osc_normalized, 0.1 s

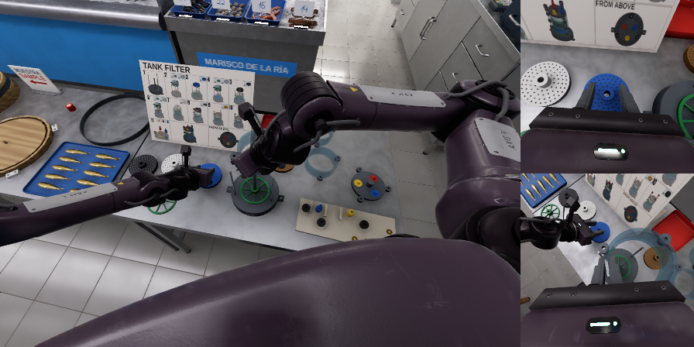R 436 -73 258, 51 27 -82, 46 -89 0, 7. L 581 47 52, 63 -33 -71, -47 -88 0, 44. Base. Head -17 58. Camera 122 -21 710, 50 -15 -85, -29 -96 0

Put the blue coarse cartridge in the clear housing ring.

[-0.005, 0.039, -0.091, 0.000, 0.000, 0.000, 1.00, 0.000, 0.004, 0.000, 0.000, 0.000, 0.000, 0.20, 0.000, 0.000, 0.000, 0.000, 0.000]
